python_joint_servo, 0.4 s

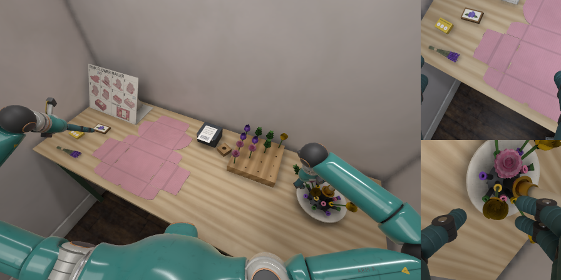R joints 121 108 -96 125 87 -95 107, 383 -454 231, 15 -35 -92, 34 -86 38, 49, tips 0 -34 146, 12 33 147, -12 33 147. L joints 30 104 22 111 -95 92 -61, 456 465 386, 60 23 -77, 8 -97 -23, 126, tips 0 75 145, 12 -74 147, -12 -74 147. Torso joints 453. Base. Camera 6 -117 898, 64 7 -76, 9 -100 -2
right.servo_j([2.118, 1.889, -1.679, 2.180, 1.519, -1.651, 1.870])
right.gripper.move(0.049)
right.move_thumb(0.000, -0.034, 0.146)
right.move_index(0.012, 0.033, 0.147)
right.move_middle(-0.012, 0.033, 0.147)
left.servo_j([0.527, 1.817, 0.378, 1.932, -1.663, 1.609, -1.073])
left.gripper.move(0.126)
left.move_thumb(0.000, 0.075, 0.145)
left.move_index(0.012, -0.074, 0.147)
left.move_middle(-0.012, -0.074, 0.147)
torso.move(0.453)
base.move(0.000, 0.000, 0.000)

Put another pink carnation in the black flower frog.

right.servo_j([2.219, 1.575, -1.778, 1.899, 1.701, -1.590, 2.053])
right.gripper.move(0.050)
right.move_thumb(0.000, -0.033, 0.146)
right.move_index(0.012, 0.033, 0.146)
right.move_middle(-0.012, 0.034, 0.147)
left.servo_j([0.525, 1.817, 0.375, 1.932, -1.663, 1.606, -1.073])
